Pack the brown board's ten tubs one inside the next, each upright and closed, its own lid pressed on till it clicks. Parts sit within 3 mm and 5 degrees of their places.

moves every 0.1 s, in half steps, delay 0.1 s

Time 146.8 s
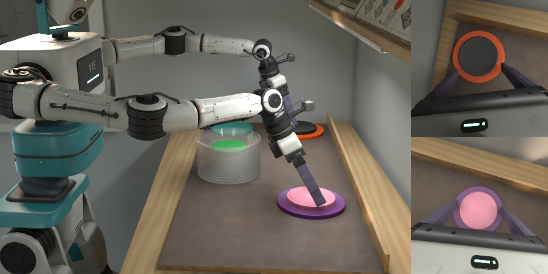C518 R561641549547588501502500400128e462579515 L565636693533594509527500404128e468565696

R500504500
hold
R500500500500500500486
hold
hold
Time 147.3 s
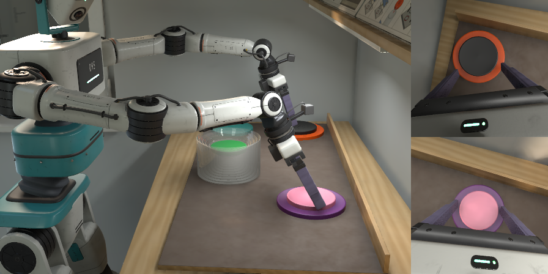C518 R561642549547588501502500400128e462580515 L565636693533594509527500404128e468565696

hold
hold
hold
R498490502500500500493
R494472505500500500504
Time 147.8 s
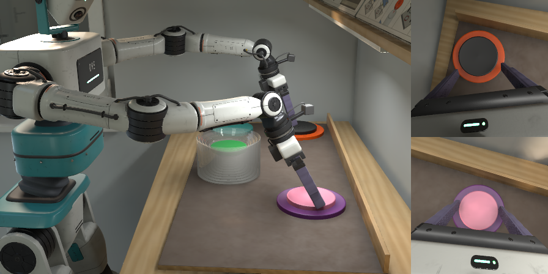C518 R561642549547588501502500400119e462580515 L565636693533594509527500404128e468565696

R487452515500498500500
R475438529500494500500
R464432540500494500500
R458430546500494502500
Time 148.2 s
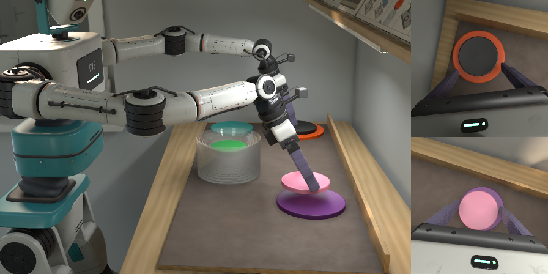C518 R557631554547588502505500400119e462576512 L565636693533594509527500404128e468565696

R457432550500492502500
R455432551500492502500
R453436553500492500500
R449444557500490500500
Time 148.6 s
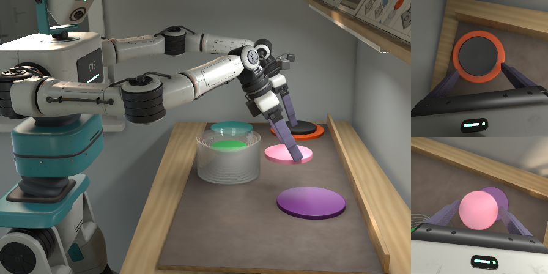C518 R547615565547588505510500401119e462568511 L565636693533594509527500404128e468565696

R446460564500490502500
R442480568500488502500
R439492570500488500500
R437498573500488500500
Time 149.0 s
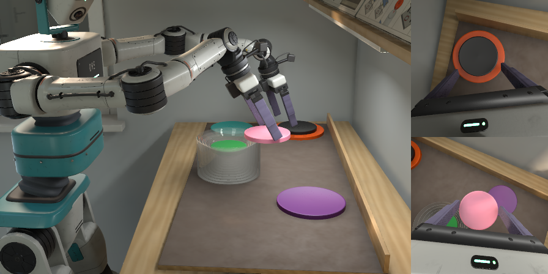C518 R534608579546588508519499402119e462564512 L565636693533594509527500404128e468565696

R437502573502488502500
R437504573502488502500
R438508568500490500500e509508533
R442514564500490500500
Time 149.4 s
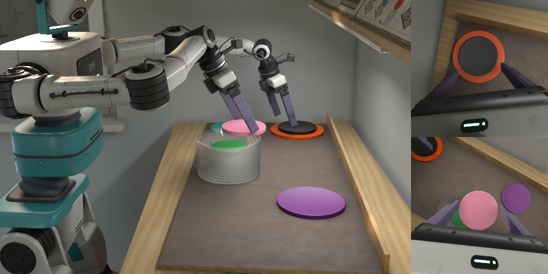C518 R520608595546588513527500404119e463563517 L565636693533594509527500404128e468565696

R455524553500492502500
R473536531500494502500
R487532513
hold
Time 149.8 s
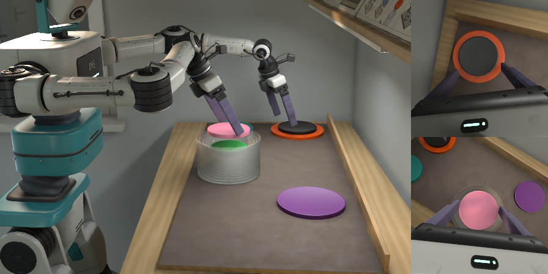C518 R512614605544589515532500405119e464566523 L565636693533594509527500404128e468565696

R500502500
hold
hold
R504516498
R506530497
